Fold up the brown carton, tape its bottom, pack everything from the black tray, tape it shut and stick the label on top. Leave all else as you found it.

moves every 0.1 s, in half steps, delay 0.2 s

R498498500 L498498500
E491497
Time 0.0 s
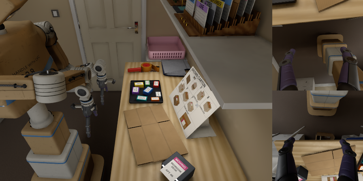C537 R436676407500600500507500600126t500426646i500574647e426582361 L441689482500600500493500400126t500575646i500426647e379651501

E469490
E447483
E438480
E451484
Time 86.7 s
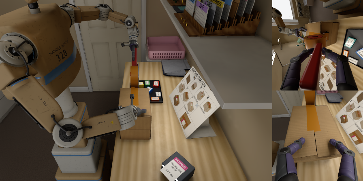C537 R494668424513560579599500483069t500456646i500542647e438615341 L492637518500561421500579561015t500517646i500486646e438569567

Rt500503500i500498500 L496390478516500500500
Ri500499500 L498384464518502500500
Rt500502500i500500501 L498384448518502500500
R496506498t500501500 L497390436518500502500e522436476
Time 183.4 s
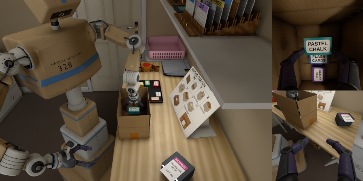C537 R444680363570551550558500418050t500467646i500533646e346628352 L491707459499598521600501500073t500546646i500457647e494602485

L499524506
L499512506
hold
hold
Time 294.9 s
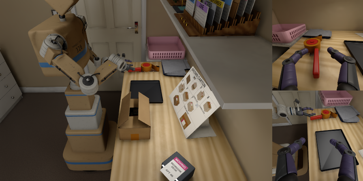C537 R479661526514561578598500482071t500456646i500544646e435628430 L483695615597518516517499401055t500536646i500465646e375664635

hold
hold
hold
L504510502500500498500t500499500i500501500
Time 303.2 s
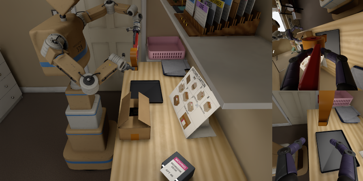C537 R479661526514561578598500482071t500456646i500544646e435628430 L490636587489573432517568571015t500515645i500483646e439576650

L447448414520474502500
L462458430514478504500
L476470456506486502500
L488482480502494502500
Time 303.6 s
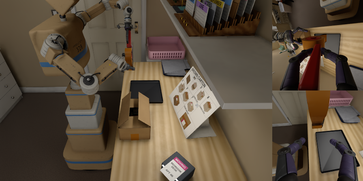C537 R479661526514561578598500482071t500456646i500544646e435628430 L479627571499583445504555583015t500514645i500483646e438569648

L492490494498498500500
hold
hold
L498496500
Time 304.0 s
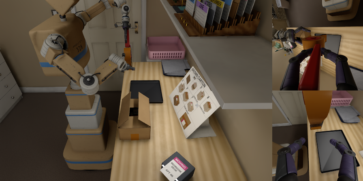C537 R479661526514561578598500482071t500456646i500544646e435628430 L478625568500584446501554584015t500515645i500483646e438568647

hold
R498492500e500500506 L498490500e506502498
R498478500e498496512 L496476500e514508498
R496462500e498486516 L496460500e522508494
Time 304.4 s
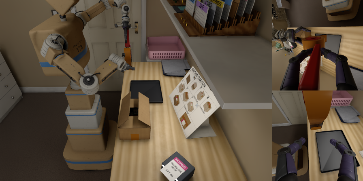C537 R479660526514561578598500482071t500456646i500544646e435628431 L478624568500584446501554584015t500515645i500483646e439569647

R496452500e500476518 L496450500e522504490
R496450500e500472518 L496450500e520498488
R498460500e498472516 L496458500498500500500e518496488
R498472500e498482514 L498472498e518506488
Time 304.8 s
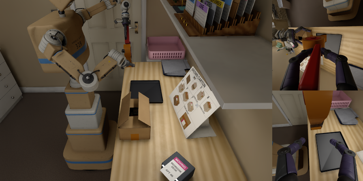C537 R479652526514561578598500482071t500456646i500544646e434624434 L478616568500584446501554584015t500515645i500483646e442569646

Re500498510 L498488500t500476488i500539476e512514488
hold
hold
hold
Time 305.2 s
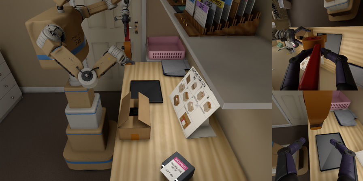C537 R479649526514561578598500482071t500456646i500544646e433622435 L478614568499584445501555584015t500515645i500483646e445571644

hold
B500498500
R498498500 B501492500
B503482500
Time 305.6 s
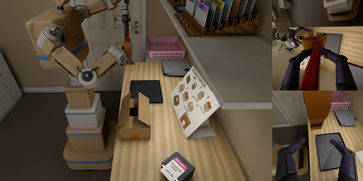C537 R479649526514561578598500482071t500456646i500544646e433622435 L478613568499584445501555584015t500515645i500483646e445570644

B505472499
B506464499
B507455499
B508447499
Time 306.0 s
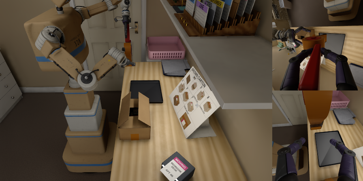C537 R480649515515561578598500482071t500456646i500544646e435622424 L480613557499584445501555584015t500515645i500483646e447570633

B509440499
B510436499
B511431498
B510432498
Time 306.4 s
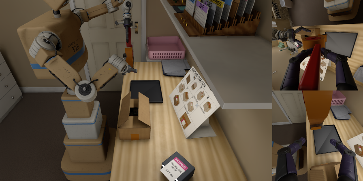C537 R484649491515561578598500481071t500456646i500544646e438622399 L483613533499584445501555584015t500515645i500483646e450570608

B510431498
B511430499
B511431499
B510436498
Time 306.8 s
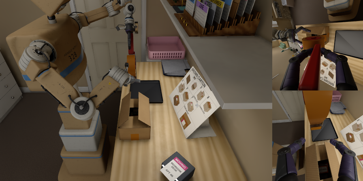C537 R488649461515561578598500481071t500456646i500544646e442622370 L487613503499584445502555584015t500515645i500483646e455570579

B509442498
B508448499
B507456499
B505465499
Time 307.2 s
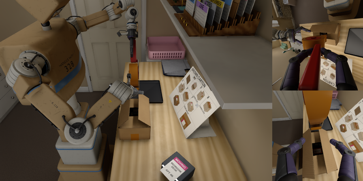C537 R491649434515561578598500481071t500456646i500544646e445622345 L491613476499584446502554584015t500515645i500483646e459570554

B504472500
B503483500
hold
hold
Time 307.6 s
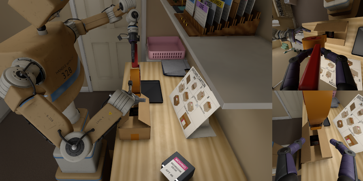C537 R493649422515561578598500480071t500456646i500544646e446622333 L492613465499584446502554584015t500515645i500483646e460570542

hold
Lt500476489i500539475
hold
hold
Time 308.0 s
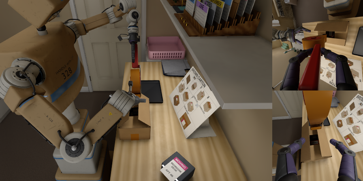C537 R493649423516561578598500480071t500456646i500544646e446622333 L493613465499584445502555584015t500515645i500483646e461570541

hold
hold
hold
R496514502502502496500 L496496500
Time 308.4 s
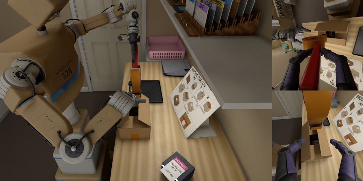C537 R493649423516561578598500480071t500456646i500544646e446622333 L493613465499584446502555584015t500515645i500483646e461570541

R494534504502502494500 L496498500e500496498
R494564504502502494500 L498502498498502502500e500492496
R494590504500502496500 L498504498e500492496
R494608498498500502500 L498506496498502502500e502496494
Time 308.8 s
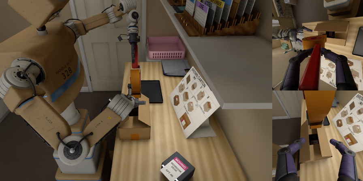C537 R493656424518560578598497480071t500456646i500544646e443627333 L493614465498584446502554584015t500515645i500483646e460570542

R496608494496498506500 L498506498e502496494
R496602494 L498506498498502502500e502496494
R496592496498500502500 L498506498498502502500e500494498
R496568498 L498506496498502502500e502496494
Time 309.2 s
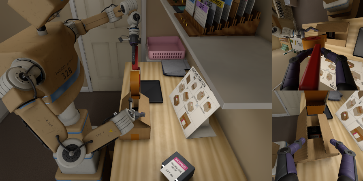C537 R492679423515561578598500481071t500456646i500544646e438634336 L493616464495584446502554584015t500515645i500483646e460569541

R496546498 L498504498e502496494
R494532498 L498502498498500502500e502496494
R496522498i500500501 L498500500e500496498
R496514498i500501501 Le500496498
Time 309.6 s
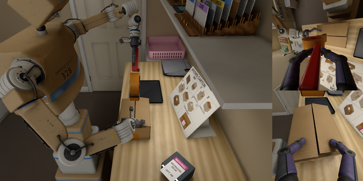C537 R492689423516561578598500481067t500458646i500542646e437636338 L493618464493584446502554584015t500515645i500483646e460568540

Rt500498500
Ri500503501
Rt500498500
hold
Rt500497500i500504501
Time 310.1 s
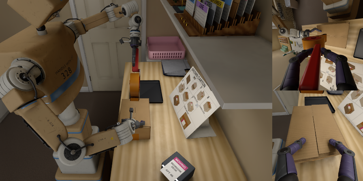C537 R492690423516561578598500480067t500458646i500541646e437636339 L493618464493584446502554584015t500515645i500483646e460567541

L496496498
Ri500505501 L496496496
hold
Rt500497501i500506501
hold
Rt500496501
Ri500507501 L498500492
L497512476e506496486
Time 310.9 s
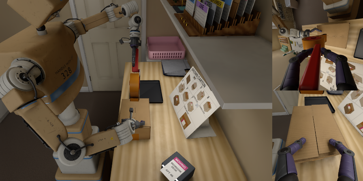C537 R492690423516561578598500480067t500458646i500541647e437636339 L493619463493584446502555584015t500515645i500483646e460568540

Rt500495500 L497534464496500500500e510510484
Ri500508500 L495560462494500498500e512534490
L495578476
Rt500495500 L496576496500498498500
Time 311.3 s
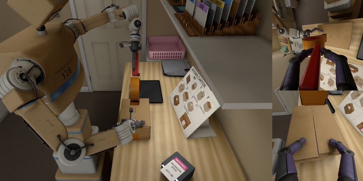C537 R492690423516561578598500480068t500457646i500542647e437636339 L493626457493583445502555583015t500515645i500483646e462570538

L496560510508498498500
Rt500495500 L496540512516500500500
L498522512518500500500
Ri500506500 L498510516512500500500
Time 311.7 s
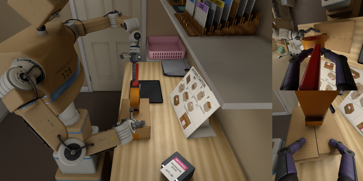C537 R492690423516561578598500480070t500457646i500544647e437636339 L493640457494586450502550586015t500515645i500483646e464576536

Rt500494500 L497508530506500500500
L497506546
L499504558
L499504564
